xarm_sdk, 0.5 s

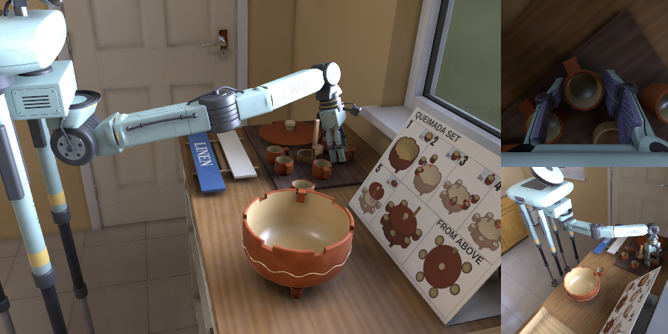R 966 36 45, 23 -19 -95, -63 -78 0, 59. Base. Camera 420 -1077 629, 20 86 -47, 97 -22 1
arm.set_servo_cartesian([966.0, 36.4, 45.3, 179.8, -17.6, -39.1])
arm.set_gripper_position(420)
base.move(0.0, 0.0, 0.0)

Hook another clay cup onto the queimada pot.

arm.set_servo_cartesian([965.8, 36.6, 42.1, 179.9, -17.1, -39.1])
arm.set_gripper_position(335)
base.move(-0.1, -0.1, 0.0)
